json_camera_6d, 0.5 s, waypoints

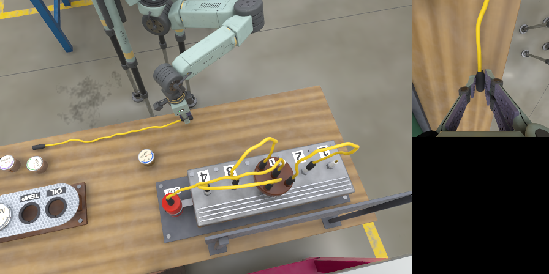R -76 -75 1075, 15 41 90, -27 -86 43, 17. Base. Camera 1022, -1 -38 -92
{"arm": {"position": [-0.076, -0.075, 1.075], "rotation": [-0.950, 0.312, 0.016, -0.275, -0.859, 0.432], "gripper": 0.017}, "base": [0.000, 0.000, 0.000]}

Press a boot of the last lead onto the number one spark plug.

{"arm": {"position": [0.032, -0.055, 1.000], "rotation": [-0.773, 0.485, -0.409, -0.629, -0.503, 0.593], "gripper": 0.000}, "base": [0.000, 0.000, 0.000]}
